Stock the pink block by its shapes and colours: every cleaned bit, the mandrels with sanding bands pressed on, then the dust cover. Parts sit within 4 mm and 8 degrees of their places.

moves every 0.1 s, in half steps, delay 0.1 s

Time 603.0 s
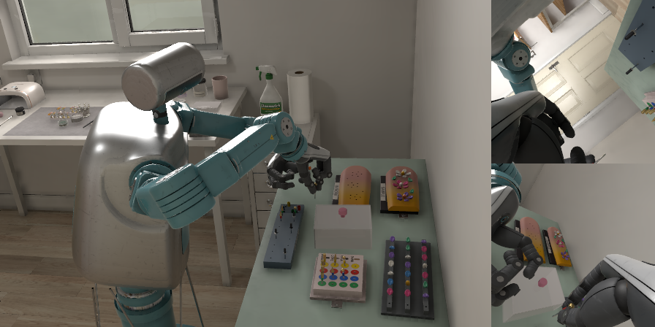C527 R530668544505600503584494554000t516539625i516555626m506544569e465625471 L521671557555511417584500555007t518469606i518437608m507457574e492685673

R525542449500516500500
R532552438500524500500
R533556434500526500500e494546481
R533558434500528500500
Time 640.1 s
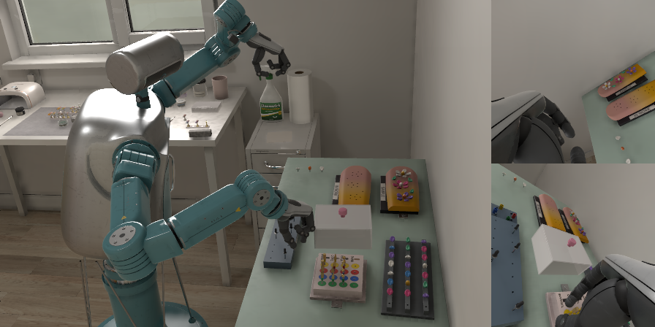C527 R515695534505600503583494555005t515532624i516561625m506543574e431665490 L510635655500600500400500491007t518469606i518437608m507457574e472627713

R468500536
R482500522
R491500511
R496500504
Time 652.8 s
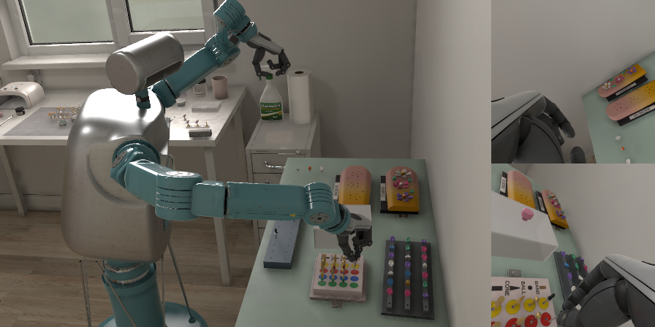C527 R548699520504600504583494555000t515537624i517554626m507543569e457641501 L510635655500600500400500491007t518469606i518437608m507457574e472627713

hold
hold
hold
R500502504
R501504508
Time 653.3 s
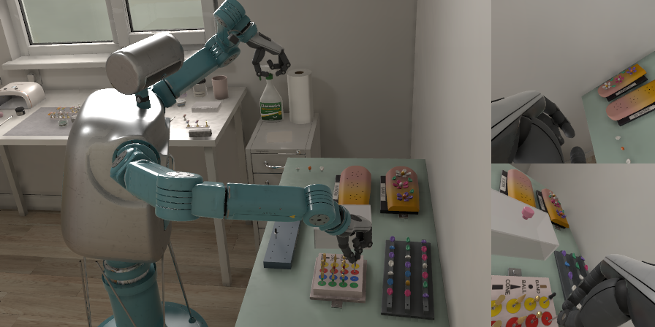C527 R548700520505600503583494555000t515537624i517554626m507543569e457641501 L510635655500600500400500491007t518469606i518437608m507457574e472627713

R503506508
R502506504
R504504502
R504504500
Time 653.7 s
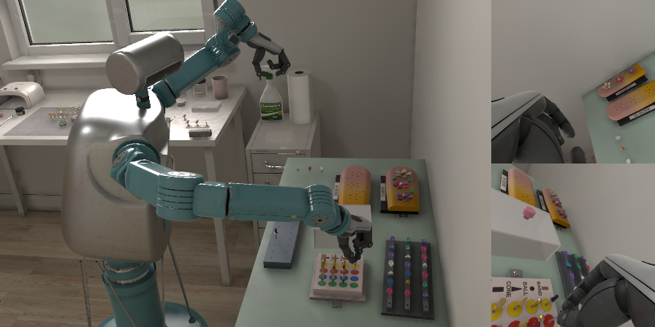C527 R549701521505600503583494555000t515537624i517554626m507543569e458641502 L510635655500600500400500491007t518469606i518437608m507457574e472627713

R502504500
R500506500
hold
hold
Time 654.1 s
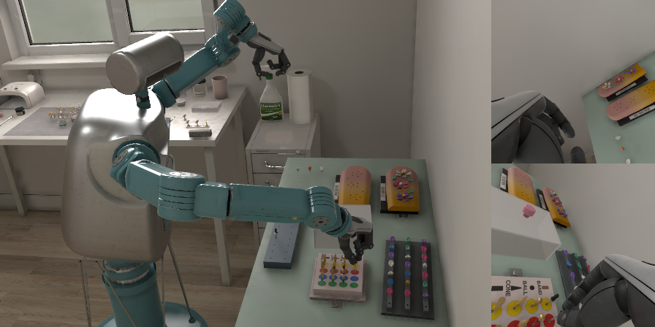C527 R549702521505600503583494555000t515537624i517554626m507543569e459641502 L510635655500600500400500491007t518469606i518437608m507457574e472627713

hold
R498506500
R498510500
R498512500
R498510500i500497499
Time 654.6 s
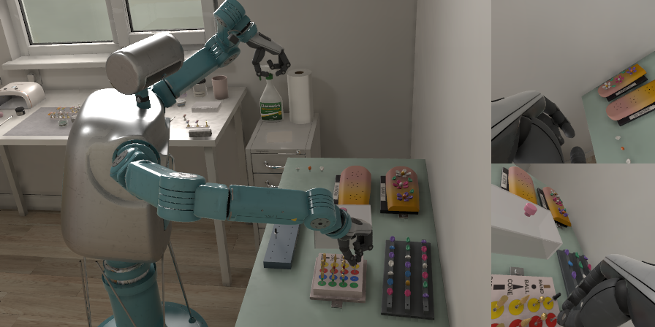C527 R549703521505600503583494555000t515537624i517554626m507543569e458642502 L510635655500600500400500491007t518469606i518437608m507457574e472627713

R498508498t500501500i500499500
Rt500499500i500501500
Rt500498500i500501500
Rt500498500i500502500
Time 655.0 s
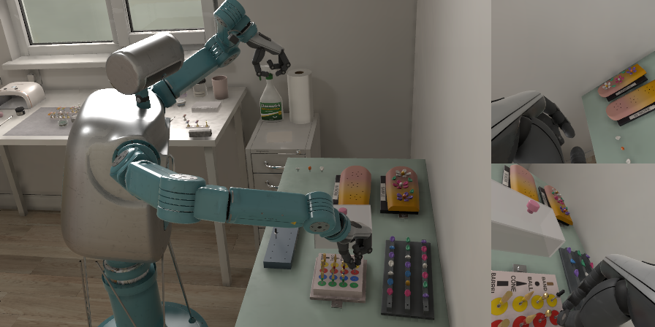C527 R548705521505600503583494555000t515536624i517554626m507543569e458642501 L510635655500600500400500491007t518469606i518437608m507457574e472627713

Rt500498500
Rt500496500i498513501m500500501
Rt500495500i498513499m500500503
R500492500t500497500i499510499m500500504
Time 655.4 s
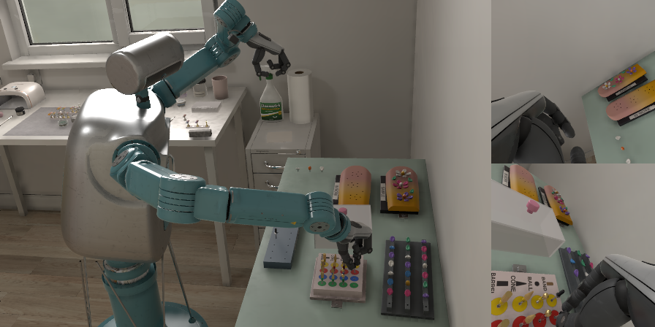C527 R549705521505600503583494555001t515533625i517554626m507543569e458642501 L510635655500600500400500491007t518469606i518437608m507457574e472627713

R500480502t500501500i500502498m500500504
R493460507
R484448516
R462458536i500499500
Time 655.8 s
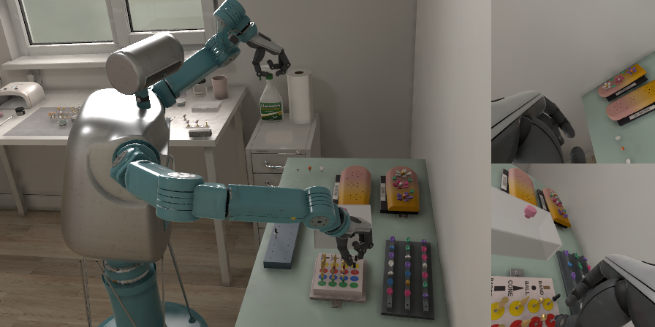C527 R548700522505600503583494555006t515531625i516562625m507543573e457641501 L510635655500600500400500491007t518469606i518437608m507457574e472627713

R438480557
R427494570
R423500573
R423500573
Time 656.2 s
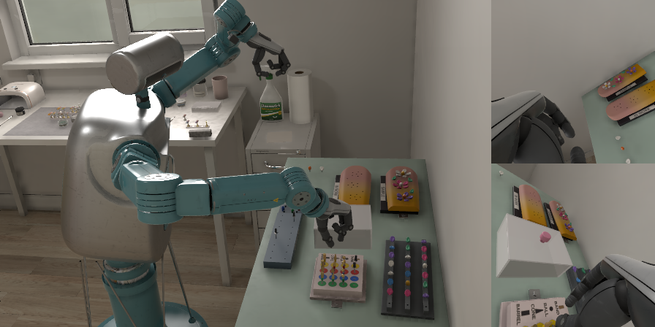C527 R535694534505600503583494555005t515532625i516561625m507543574e444640495 L510635655500600500400500491007t518469606i518437608m507457574e472627713

R423500573
R423500573
R423502573
R429502568
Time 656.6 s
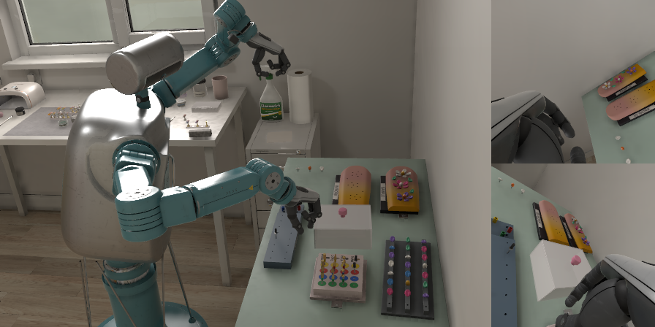C527 R518694550505600503583494555005t515532625i516561625m507543574e437648492 L510635655500600500400500491007t518469606i518437608m507457574e472627713

R436500561
R451500548
R465500532
R482500518
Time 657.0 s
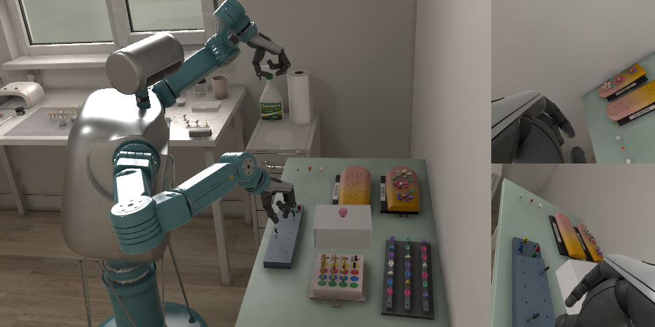C527 R507695561505600503583494555005t515532625i516561625m507543574e436650491 L510635655500600500400500491007t518469606i518437608m507457574e472627713

R491500509
hold
hold
hold
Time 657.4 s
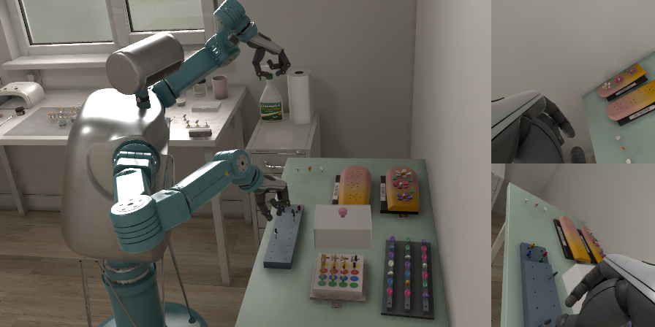C527 R504695563505600503583494555005t515532625i516561625m507543574e436650491 L510635655500600500400500491007t518469606i518437608m507457574e472627713

R500510500
R500522500
R500538500
R502548500
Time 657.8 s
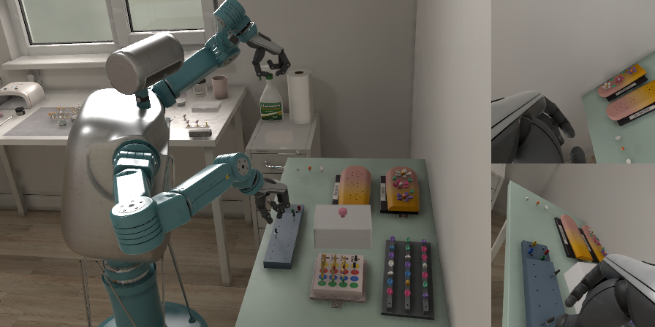C527 R504698563505600503583494555005t515532625i516561625m507543574e436650491 L510635655500600500400500491007t518469606i518437608m507457574e472627713

R502542500
R500528500t500503500i500497500
R500516500t500506500i500495500
Ri500495500
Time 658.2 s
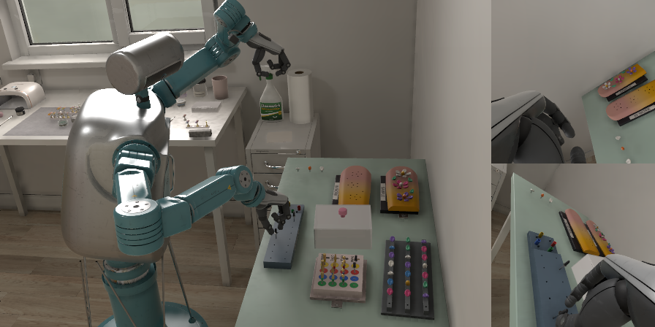C527 R504706563505600503583494555002t515534625i516559626m507543574e437651491 L510635655500600500400500491007t518469606i518437608m507457574e472627713

R502502500t500505500i501494500
Rt500505500i501494500
R500500500i501494500
Rt500504498i500496498
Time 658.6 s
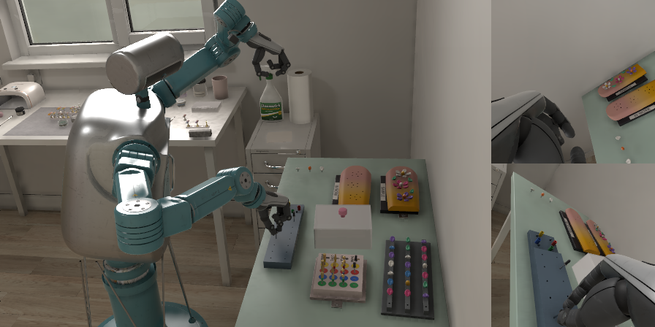C527 R504706563505600503583494555000t515538625i516556627m507543574e437651492 L510635655500600500400500491007t518469606i518437608m507457574e472627713

Ri501496498m500500498
R500498500m500500497
R500494500i500499499m500500497
R500490500t502506499i500500499m500500497
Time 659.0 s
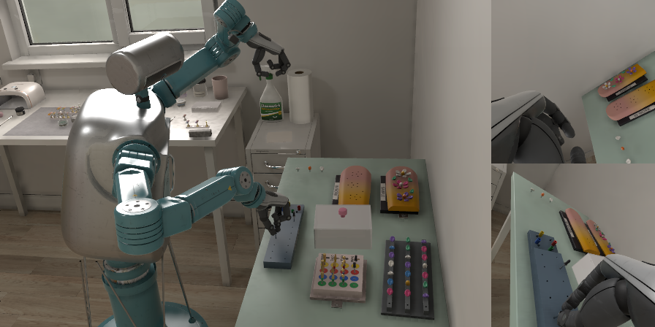C527 R504706563505600503583494555000t514536625i517552626m507543572e437651492 L510635655500600500400500491007t518469606i518437608m507457574e472627713

R500488500
R500484500
R500480500
R500470500
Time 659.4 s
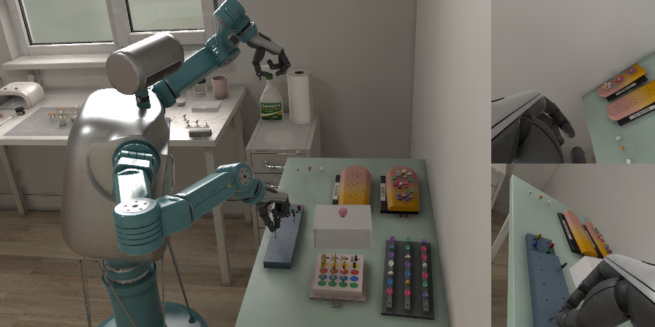C527 R504702563505600503583494555000t515536625i517552626m507543569e437651491 L510635655500600500400500491007t518469606i518437608m507457574e472627713

R502458498
R514446484
R529442469
R547462447
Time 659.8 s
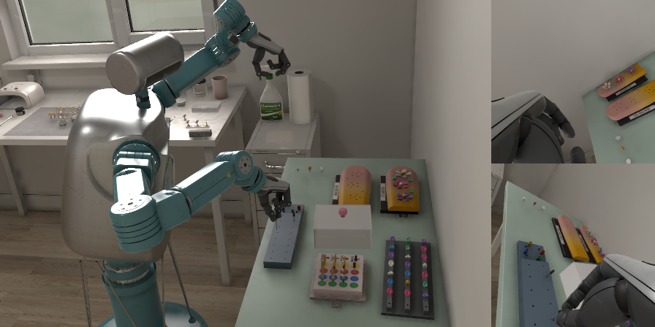C527 R506693561505600503583494555000t516536625i517552626m507543569e436649491 L510635655500600500400500491007t518469606i518437608m507457574e472627713

R559486431
R564500425
R566502425
R566502425
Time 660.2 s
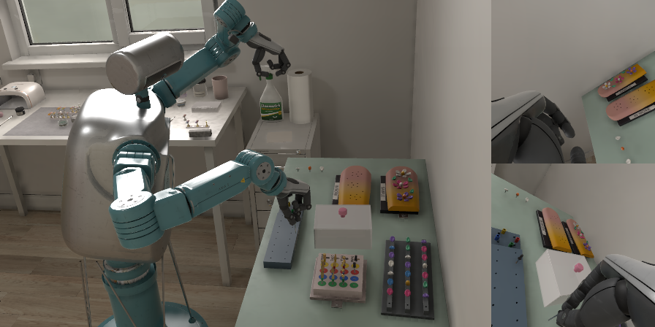C527 R521690545504600504583494555000t516536625i517552626m507543569e437646492 L510635655500600500400500491007t518469606i518437608m507457574e472627713

R566500425
R566500425
R566500425
R566500425
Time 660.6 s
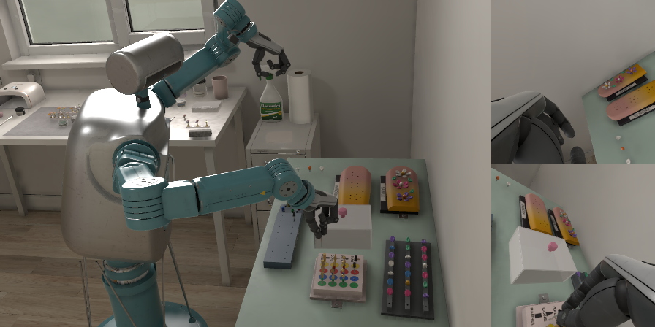C527 R535690529504600504583494555000t516536625i517552626m507543569e445639496 L510635655500600500400500491007t518469606i518437608m507457574e472627713

R565504427
R554522438
R541538453
R521542474
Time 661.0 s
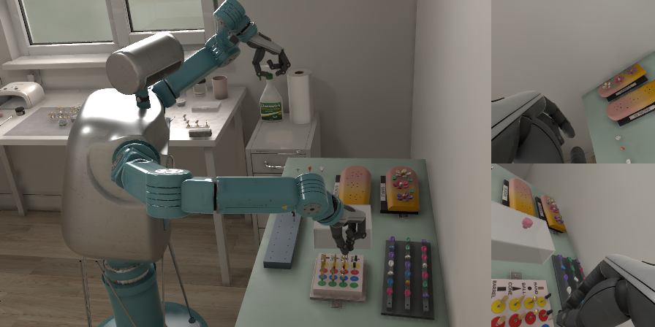C527 R546694516504600504583494555000t516536625i517552626m507543569e455639501 L510635655500600500400500491007t518469606i518437608m507457574e472627713

R507536489
R500522498
R500512500
hold
